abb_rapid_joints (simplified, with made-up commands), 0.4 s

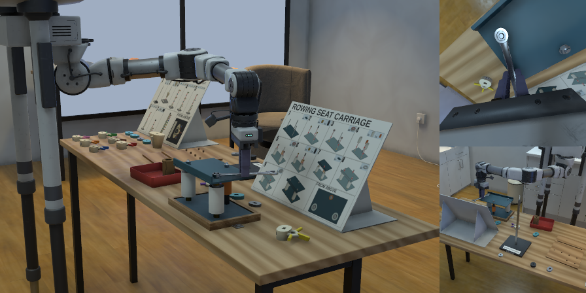R joints 21 96 95 84 85 87 97, 513 -516 137, 2 0 -100, 36 93 1, 13. Torso joints 590. Base. Camera -299 -1731 539, 51 83 -23, 85 -52 0
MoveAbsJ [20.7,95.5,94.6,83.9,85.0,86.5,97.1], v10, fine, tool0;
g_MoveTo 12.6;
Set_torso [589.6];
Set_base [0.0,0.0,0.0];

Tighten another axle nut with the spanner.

MoveAbsJ [20.7,96.1,94.1,83.8,84.5,87.1,97.2], v20, fine, tool0;
g_MoveTo 0.3;
Set_base [0.1,-0.1,0.0];
